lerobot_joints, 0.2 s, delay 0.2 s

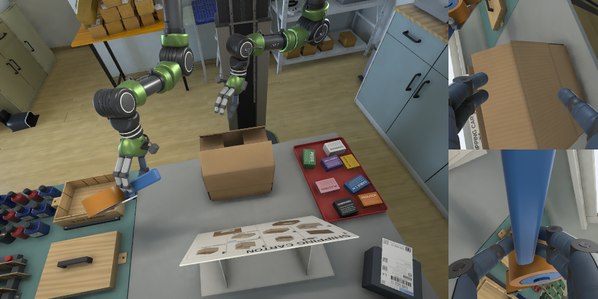R joints 17 16 96 7 -102 3, 665 -378 1068, 75 -16 -64, 58 -29 76, 15, tips 0 -16 144, 12 16 146, -12 16 147. L joints -60 -13 119 -7 -92 28, 353 -108 1018, 70 -43 -57, -49 30 -82, 85, tips 0 52 146, 12 -50 147, -12 -50 147. Torso joints 782. Base. Camera 982 -68 1611, -61 -7 -79, 3 99 -11
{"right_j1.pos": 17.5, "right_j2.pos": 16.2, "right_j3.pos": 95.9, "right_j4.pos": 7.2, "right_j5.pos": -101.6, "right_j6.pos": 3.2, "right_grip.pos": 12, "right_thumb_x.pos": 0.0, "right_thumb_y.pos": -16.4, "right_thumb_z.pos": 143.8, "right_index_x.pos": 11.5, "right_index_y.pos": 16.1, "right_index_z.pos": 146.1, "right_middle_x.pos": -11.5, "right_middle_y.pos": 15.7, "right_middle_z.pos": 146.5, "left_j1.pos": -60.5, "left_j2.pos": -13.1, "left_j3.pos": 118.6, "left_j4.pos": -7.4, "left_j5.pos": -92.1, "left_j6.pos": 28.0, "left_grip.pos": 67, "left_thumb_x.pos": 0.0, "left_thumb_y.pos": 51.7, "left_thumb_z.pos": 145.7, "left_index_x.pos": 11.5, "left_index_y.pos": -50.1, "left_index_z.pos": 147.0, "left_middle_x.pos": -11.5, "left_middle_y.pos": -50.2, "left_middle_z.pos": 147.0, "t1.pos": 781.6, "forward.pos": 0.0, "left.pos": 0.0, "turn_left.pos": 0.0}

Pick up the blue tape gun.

{"right_j1.pos": 16.9, "right_j2.pos": 16.7, "right_j3.pos": 94.9, "right_j4.pos": 6.5, "right_j5.pos": -101.0, "right_j6.pos": 3.5, "right_grip.pos": 0, "right_thumb_x.pos": 0.0, "right_thumb_y.pos": 10.9, "right_thumb_z.pos": 130.5, "right_index_x.pos": 11.5, "right_index_y.pos": -11.2, "right_index_z.pos": 132.2, "right_middle_x.pos": -11.5, "right_middle_y.pos": -12.1, "right_middle_z.pos": 130.7, "left_j1.pos": -59.3, "left_j2.pos": -12.9, "left_j3.pos": 118.2, "left_j4.pos": -6.9, "left_j5.pos": -91.9, "left_j6.pos": 26.9, "left_grip.pos": 68, "left_thumb_x.pos": 0.0, "left_thumb_y.pos": 52.0, "left_thumb_z.pos": 145.7, "left_index_x.pos": 11.5, "left_index_y.pos": -50.0, "left_index_z.pos": 146.9, "left_middle_x.pos": -11.5, "left_middle_y.pos": -50.6, "left_middle_z.pos": 147.0, "t1.pos": 781.8, "forward.pos": -43.8, "left.pos": -0.9, "turn_left.pos": -8.2}
